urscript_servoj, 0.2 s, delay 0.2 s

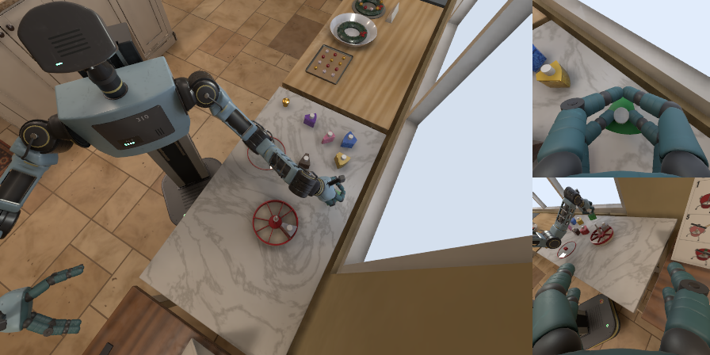R joints 58 54 -27 83 -64 90 -123, 534 -240 298, 16 84 -53, 89 -35 -30, 112, tips 19 -66 131, 19 66 131, -19 66 131, -19 -66 131. L joints 25 28 7 92 -18 -97 146, 509 566 113, 17 71 -69, 97 -22 0, 0, tips 19 8 128, 19 -5 126, -19 -16 130, -19 16 130. Torso joints 655. Base. Camera 672 195 946, -35 16 -92, 39 92 1
servoj([1.0061, 0.9396, -0.4734, 1.4402, -1.1219, 1.5709, -2.1413]) # right
rq_move(0) # right
set_thumb([0.019, -0.066, 0.131]) # right
set_index([0.019, 0.066, 0.131]) # right
set_middle([-0.019, 0.066, 0.131]) # right
set_ring([-0.019, -0.066, 0.131]) # right
servoj([0.4321, 0.4950, 0.1220, 1.6037, -0.3162, -1.7007, 2.5547]) # left
rq_move(255) # left
set_thumb([0.019, 0.008, 0.128]) # left
set_index([0.019, -0.005, 0.126]) # left
set_middle([-0.019, -0.016, 0.130]) # left
set_ring([-0.019, 0.016, 0.130]) # left
set_torso([0.655])
set_base([0.000, 0.000, 0.0000])

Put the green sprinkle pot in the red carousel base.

servoj([1.0081, 0.9385, -0.4741, 1.4388, -1.1231, 1.5712, -2.1406]) # right
servoj([0.1946, 0.5710, 0.2954, 1.9167, 0.1039, -1.5304, 2.1176]) # left
rq_move(231) # left
set_thumb([0.019, 0.014, 0.129]) # left
set_index([0.019, -0.013, 0.129]) # left
set_middle([-0.019, -0.013, 0.129]) # left
set_ring([-0.019, 0.013, 0.129]) # left
set_base([0.000, 0.000, 0.0001])
